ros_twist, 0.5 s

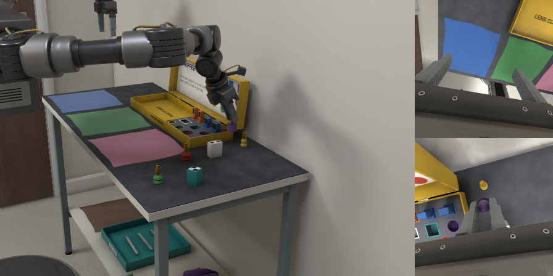R 682 -351 910, 43 -2 -90, -5 -100 0, 20. L 541 329 1093, 0 0 -100, 0 -100 0, 110. Base. Camera -215 -1605 1436, 50 78 -36, 85 -53 2

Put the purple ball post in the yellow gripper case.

right_twist: {linear: {x: -0.065, y: 0.168, z: -0.008}, angular: {x: 0.00, y: 0.01, z: 0.00}}
right_gripper: {position: 0.016}
left_twist: {linear: {x: 0.000, y: 0.000, z: 0.000}, angular: {x: 0.00, y: 0.00, z: 0.00}}
left_gripper: {position: 0.110}
cmd_vel: {linear: {x: 0.000, y: 0.000}, angular: {z: 0.000}}
